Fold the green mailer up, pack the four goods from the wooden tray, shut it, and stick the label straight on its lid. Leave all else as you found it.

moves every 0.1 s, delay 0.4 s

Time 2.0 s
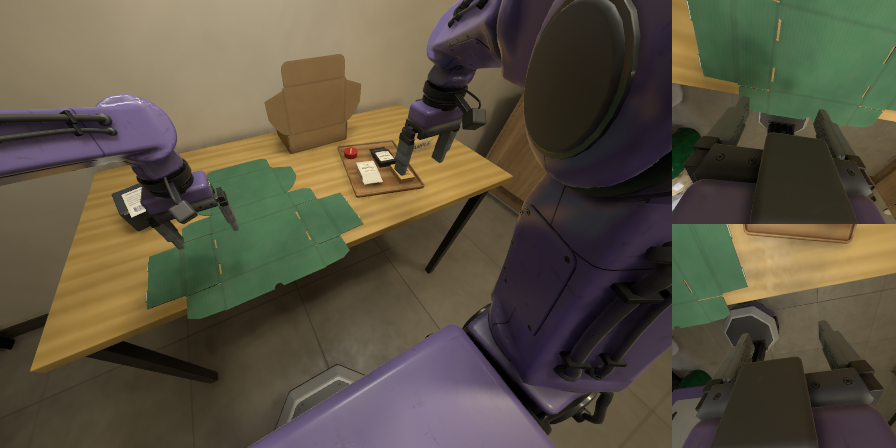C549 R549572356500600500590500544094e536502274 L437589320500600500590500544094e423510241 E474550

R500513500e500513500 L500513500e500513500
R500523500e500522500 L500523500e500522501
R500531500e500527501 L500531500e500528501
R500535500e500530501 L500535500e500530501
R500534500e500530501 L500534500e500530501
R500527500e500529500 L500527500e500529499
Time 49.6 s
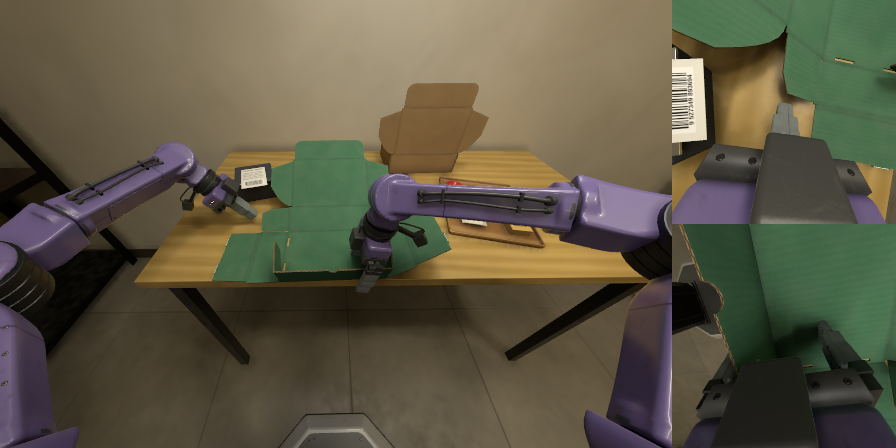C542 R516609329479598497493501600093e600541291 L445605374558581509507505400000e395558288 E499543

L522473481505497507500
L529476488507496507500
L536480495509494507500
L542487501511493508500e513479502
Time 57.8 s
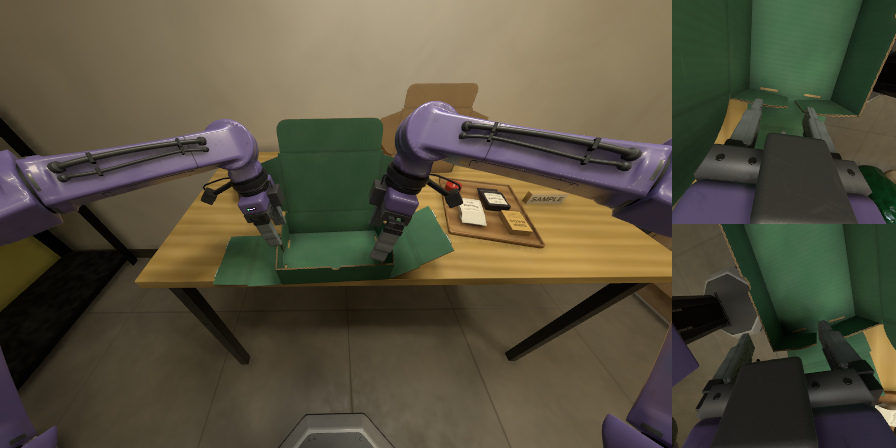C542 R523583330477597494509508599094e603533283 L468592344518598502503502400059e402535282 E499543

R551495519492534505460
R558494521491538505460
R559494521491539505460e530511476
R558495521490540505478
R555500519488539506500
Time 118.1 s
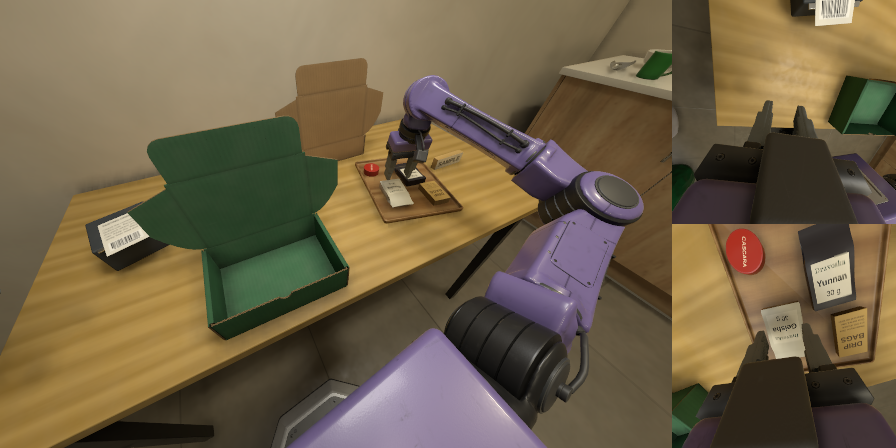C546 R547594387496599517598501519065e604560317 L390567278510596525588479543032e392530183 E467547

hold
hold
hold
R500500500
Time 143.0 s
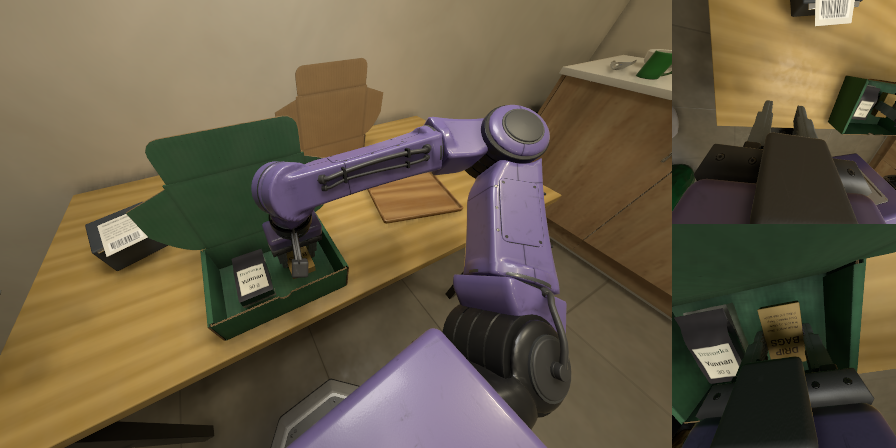C546 R481603321493599516590500543051e567540332 L390567278510596524588480543032e392530182 E467547

hold
R500500500500500500510
hold
hold
hold
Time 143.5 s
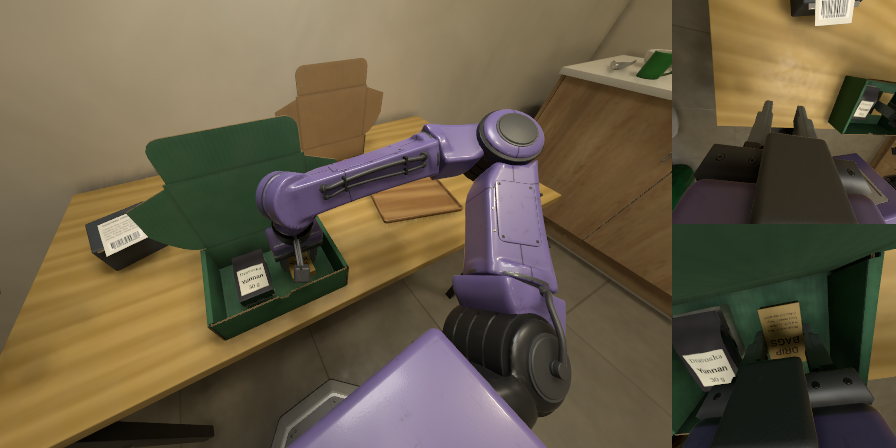C546 R481605321492598516590500543051e567542333 L390567278510596525588480543032e392530183 E467547

R500496500
R501474499
R503449497e507479488
R513432496e518476482
R527431496e530482480
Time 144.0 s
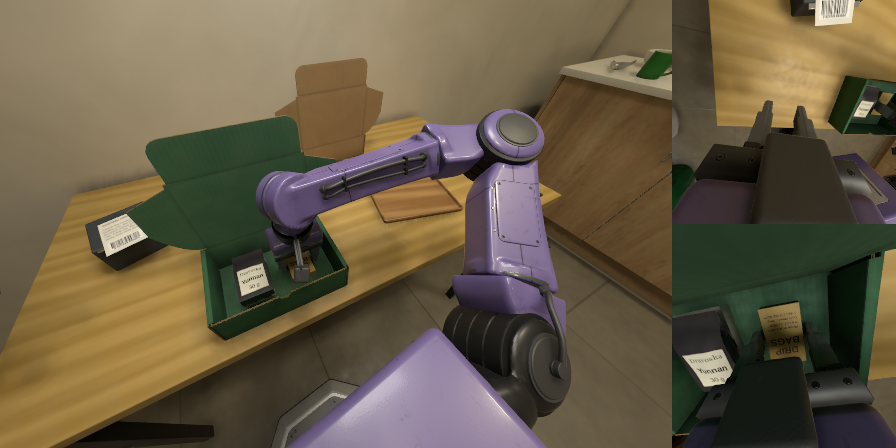C546 R481605321492598515590500543061e567542333 L390567278510596524588480543032e392530183 E467547

R548449504e549500481
R564471516e563520482
R566488536e563535486
R558497554e551539489
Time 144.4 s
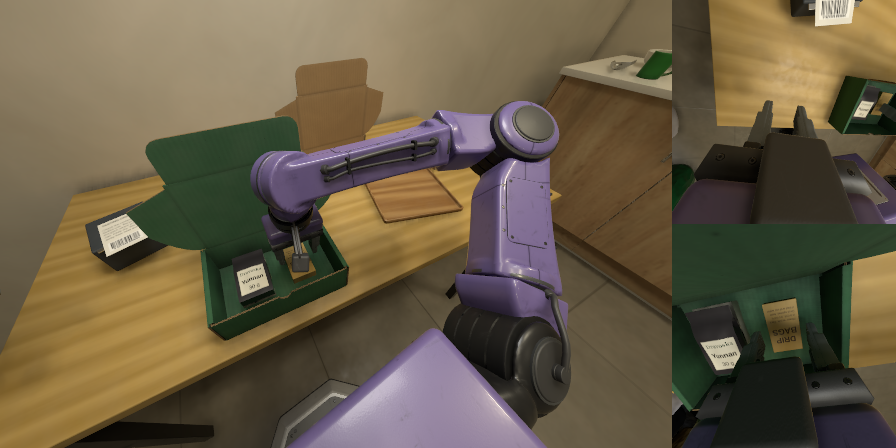C546 R482594321492598516590500543061e569538330 L390567278510596524588480543032e392530182 E467547

R545500569e535536494
R536501579
R532502584
R531502586
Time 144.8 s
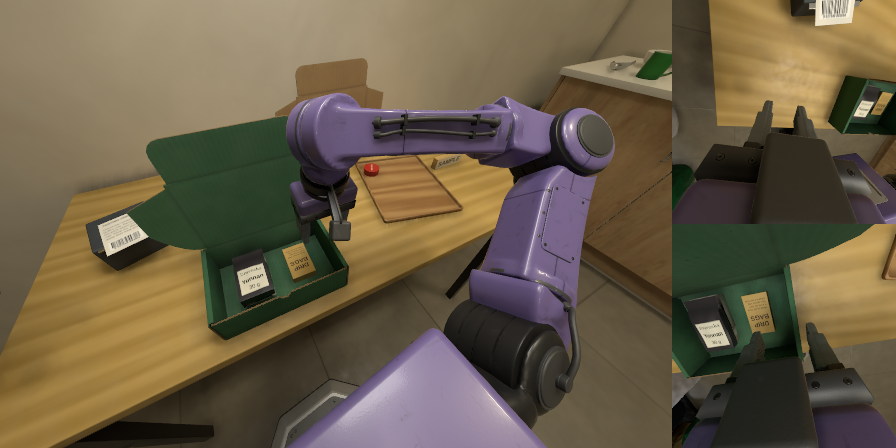C546 R498581324491598516590501543061e585540325 L390567278510596525588479543032e392530183 E467547

R530502586501500499500
R529503586
R529507586e489506510
R529511586e485505512
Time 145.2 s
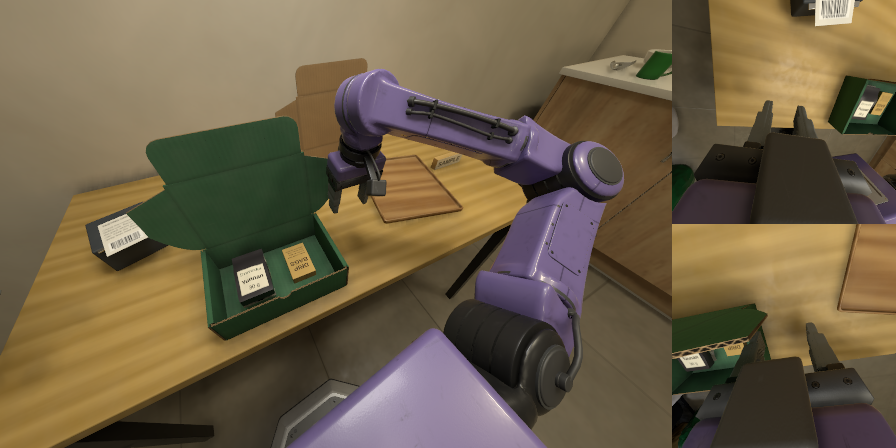C546 R511581349492599515590501543061e595551323 L390567278510596525588479543032e392530182 E467547

R529517585e480505515
R529520585e475504517
R528523584e469504519
R527523580e464504520
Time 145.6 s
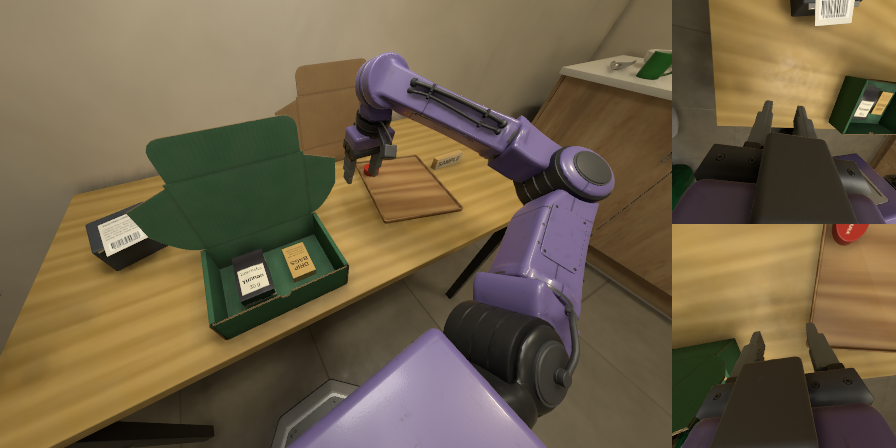C546 R519581372492599515590501544061e593552325 L390567278510596525588480543032e392530182 E467547

R520518559
R512511535
R506505515
hold
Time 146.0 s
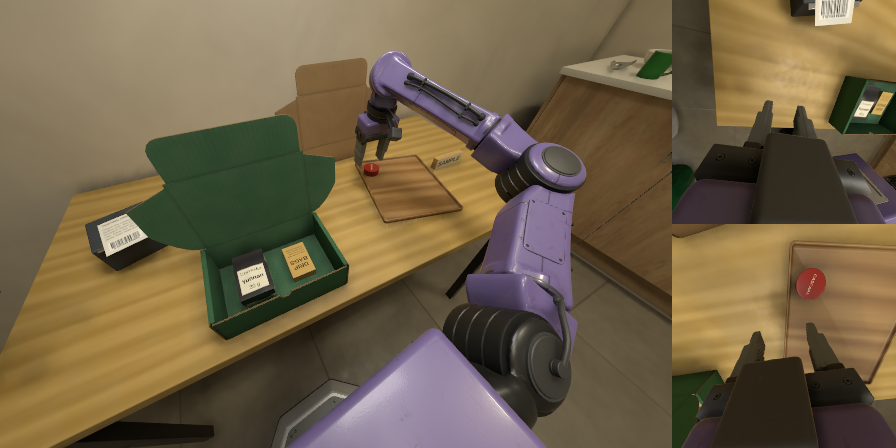C546 R527586398492599514590501544061e586553330 L390567278510596525588480543032e392530182 E467547

hold
hold
hold
hold
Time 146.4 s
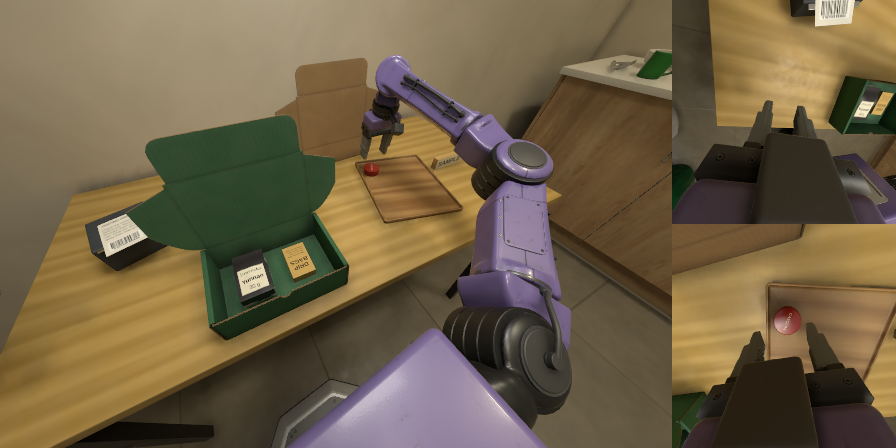C546 R532590412492599515590501544061e578554333 L390567278510596524588480543032e392530182 E467547

R501513501500500500505
R501525501500499500500
R502534502
R501534501
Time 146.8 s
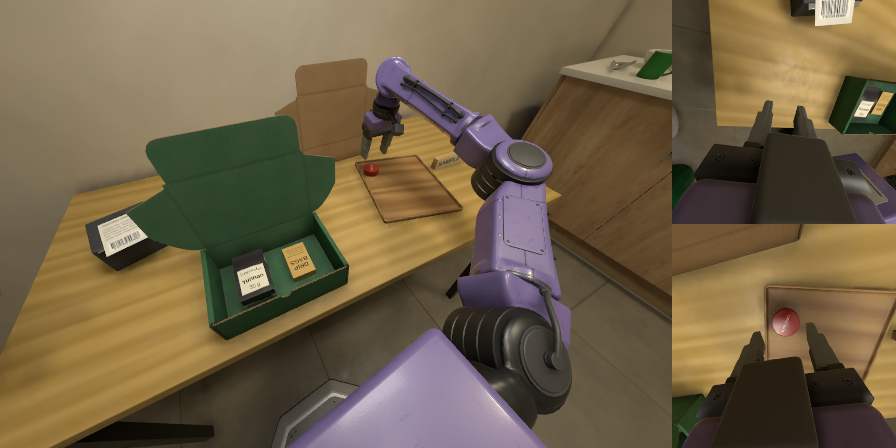C546 R532590413492598516590500544061e578554333 L390567278510596524588480543032e392530183 E467547

R500529501
R500524500
R500517500
hold
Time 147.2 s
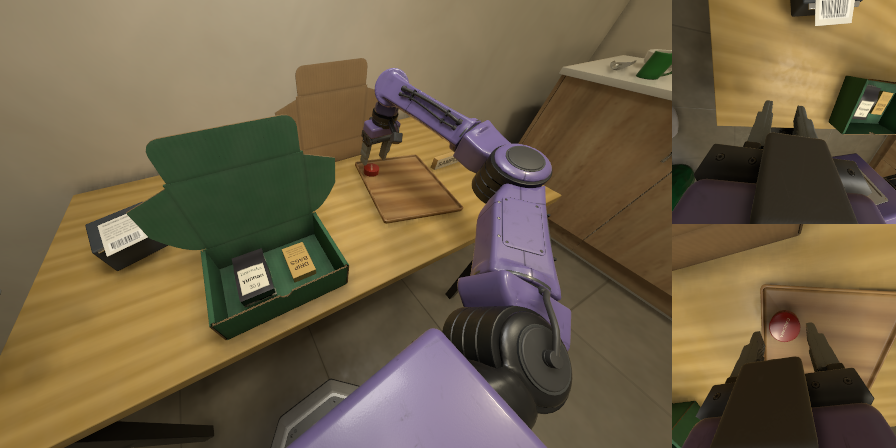C546 R533597413492598515590500544064e579556333 L390567278510596524588480543032e392530182 E467547

hold
hold
hold
R500500500500500500497
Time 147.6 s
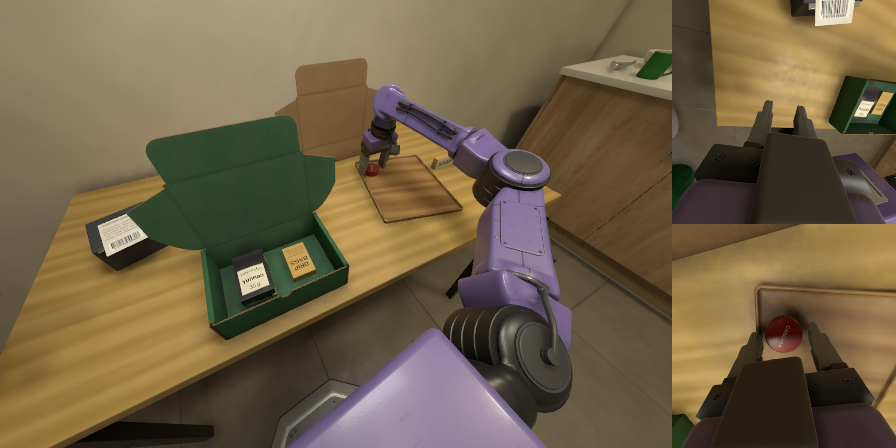C546 R533605413492598516590500544066e581558333 L390567278510596524588480543032e392530182 E467547

hold
R500500500500500500497
hold
R500500499500500500497
hold
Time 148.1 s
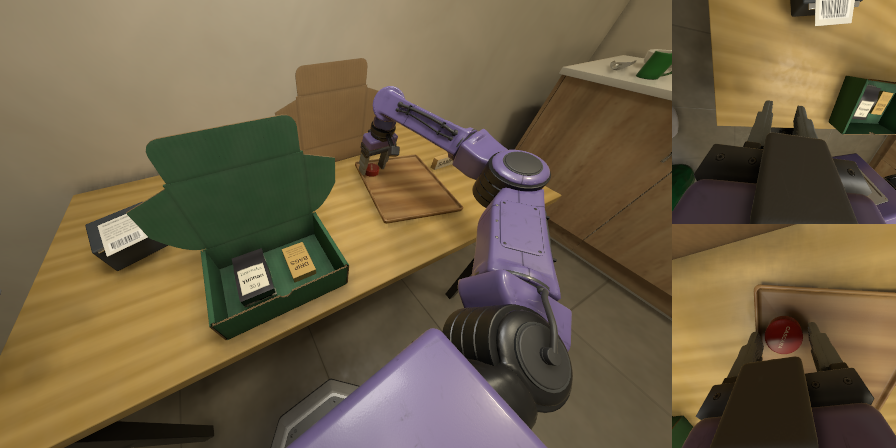C546 R533605413492598516590500544063e581559333 L390567278510596524588480543032e392530182 E467547

R500499500500500500497
R500499500
R500499500500500500497
hold
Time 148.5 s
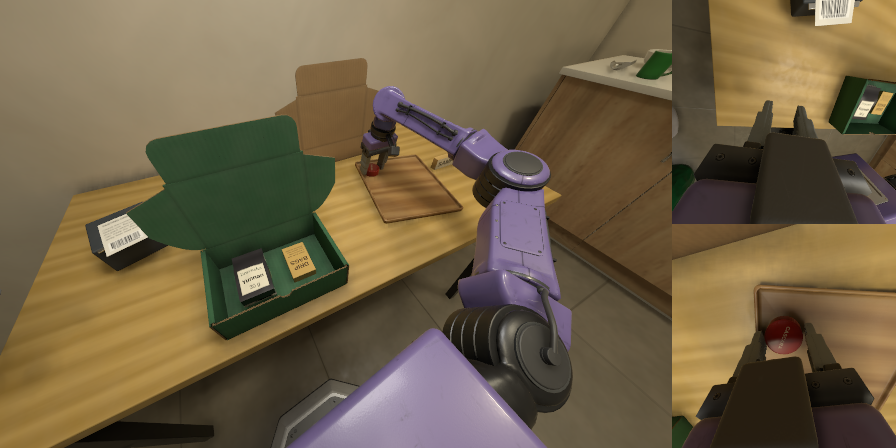C546 R533605413492598516590500544057e581559333 L390567278510596524588480543032e392530182 E467547

R500500500500500500497
hold
hold
hold
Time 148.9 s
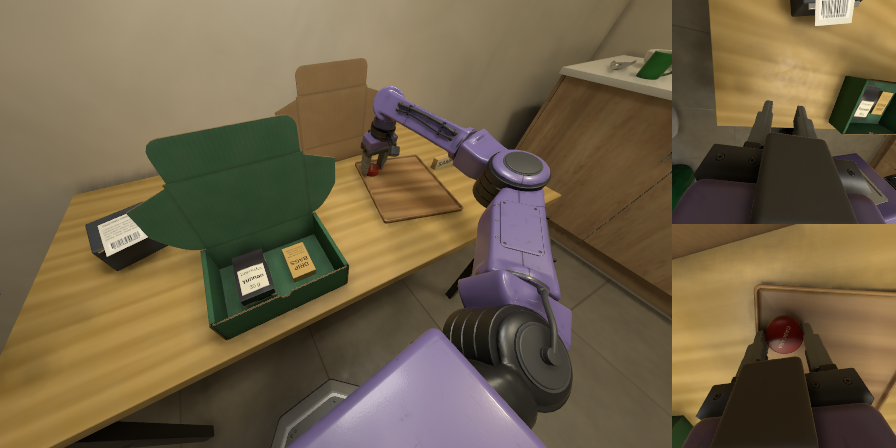C546 R533605413492598516590500544051e581559333 L390567278510596524588480543032e392530182 E467547

R500496498
R500474491e504495497
R500450480e510488492
R500439459e523488485
R501442439e534491479
R499455422e542499474
R497467413
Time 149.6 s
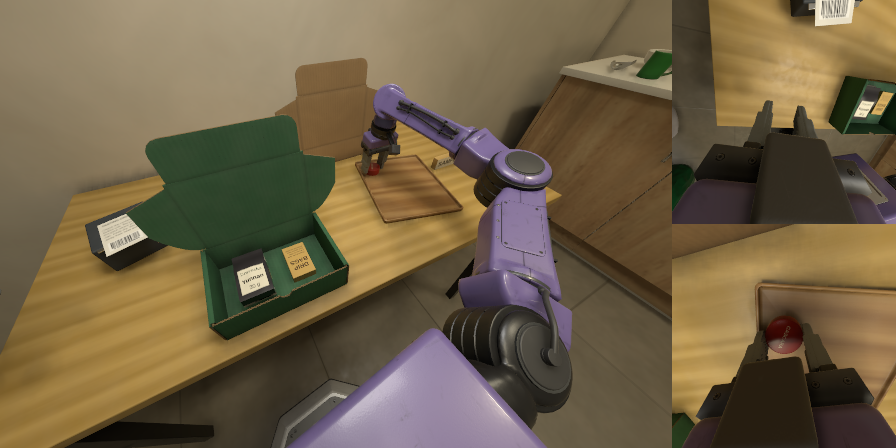C546 R533602412492598515590500544050e581558333 L390567278510596524588480543032e392530182 E467547

R493480408
R489490405
R486497404
R484500403
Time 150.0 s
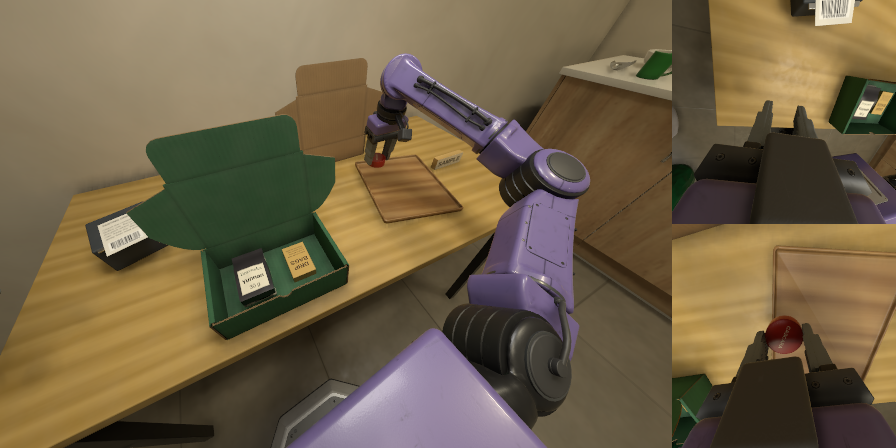C546 R532584391492598516590500544050e593556326 L390567278510596524588480543032e392530183 E467547

R479501405
R471501409
R456501418
R442501428e467461517
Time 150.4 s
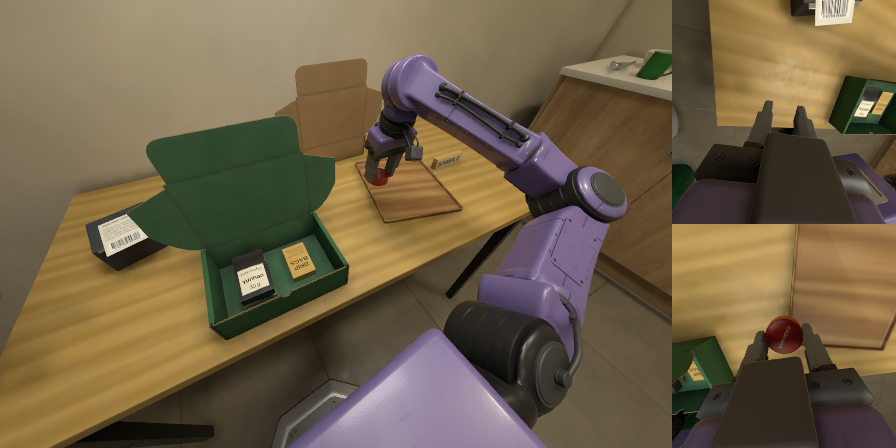C546 R529581366492598517590500544050e601559320 L390567278510596524588479543032e392530183 E467547

R429500440e449451524
R420500450
R413502463
R413509474e418460520
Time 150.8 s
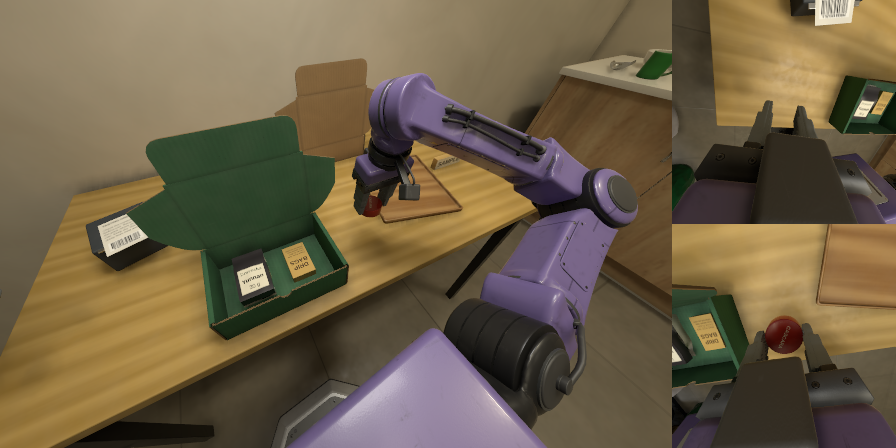C546 R519581339492598517590500544050e603558318 L390567278510596524588480543032e392530183 E467547

R431530485e433484519
R455551492e455506519
R478557496e477518516
R492549498e490519513
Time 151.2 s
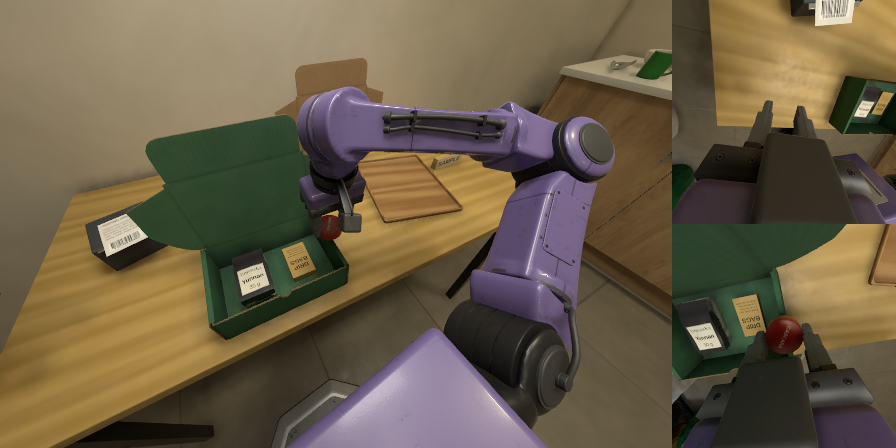C546 R496581325493598516590499544050e585541325 L390567278510596524588480543032e392530183 E467547

R497532498
hold
hold
hold
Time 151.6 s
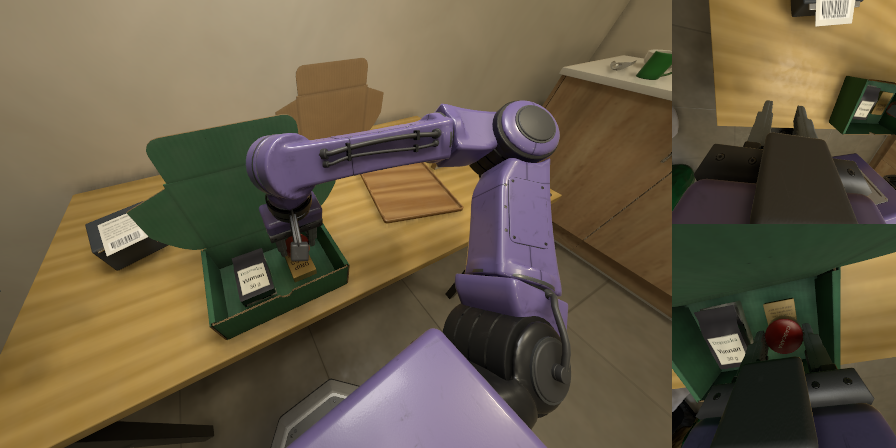C546 R481596322493599516590499544050e567540331 L390567278510596524588480543032e392530182 E467547

hold
hold
R500500500500500500509
hold
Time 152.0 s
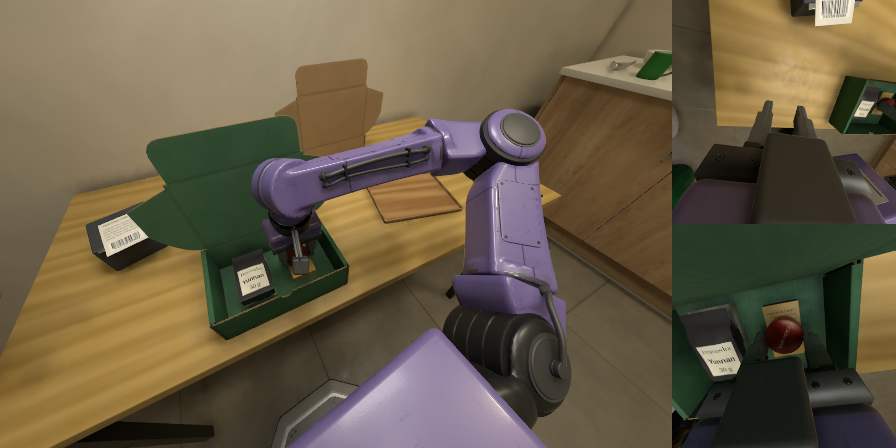C546 R481600322492598516590500544050e567542333 L390567278510596525588479543032e392530182 E467547

hold
hold
R500490500
R501472499
R502455496
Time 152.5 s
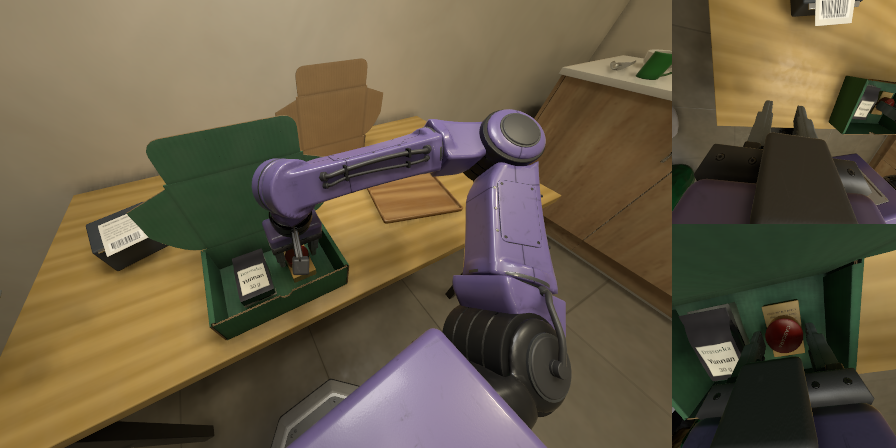C546 R481600322492598516590500544059e567542333 L390567278510596525588480543032e392530182 E467547

R504444492e505477486
R505450490
R504467493
R502484496
hold
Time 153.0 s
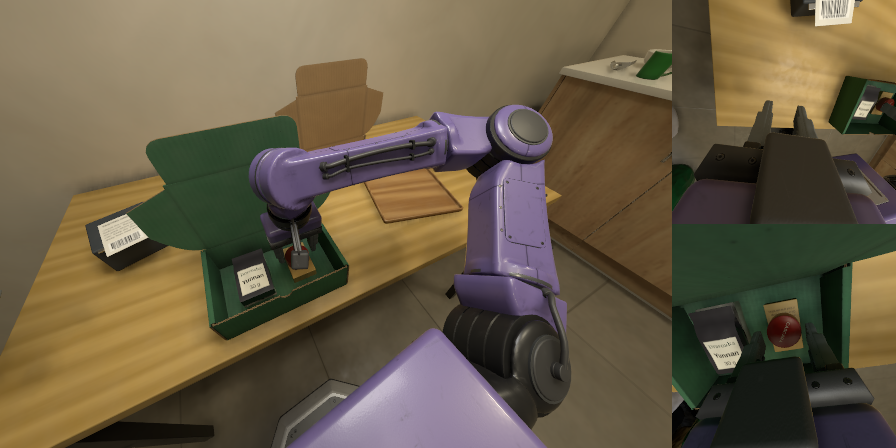C546 R481594321492598516590500544059e568539331 L390567278510596524588480543032e392530182 E467547

hold
R500499500
hold
B496500496
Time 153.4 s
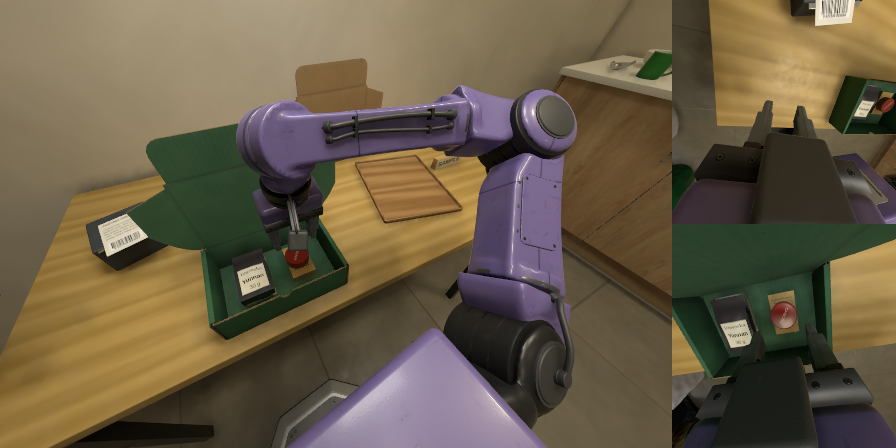C546 R483582319492598516590500544059e569534328 L390567278510596525588480543032e392530183 E467547

B484500486
B467501470
L503498498 B452502456
R504498497 B446503450
